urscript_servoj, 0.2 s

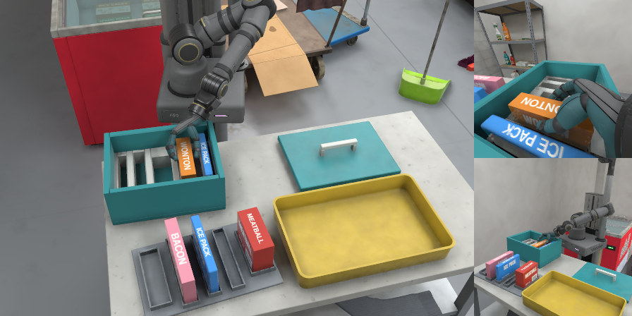R joints 75 -62 92 142 66 8 69, 460 27 112, 73 14 -67, 20 -98 2, 45, tips 12 10 105, 17 68 105, 3 68 106. Torso joints 516. Base. Camera 1433 187 1072, -71 -1 -71, -1 100 0
servoj([1.3057, -1.0822, 1.6120, 2.4783, 1.1513, 0.1479, 1.2003])
rq_move(113)
set_thumb([0.012, 0.010, 0.105])
set_index([0.017, 0.068, 0.105])
set_middle([0.003, 0.068, 0.106])
set_torso([0.516])
set_base([0.000, 0.000, 0.0000])

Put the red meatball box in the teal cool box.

servoj([1.2922, -1.0967, 1.5757, 2.4756, 1.1354, 0.1813, 1.2016])
rq_move(112)
set_index([0.017, 0.067, 0.105])
set_middle([0.003, 0.067, 0.106])
set_base([0.000, 0.000, -0.0001])
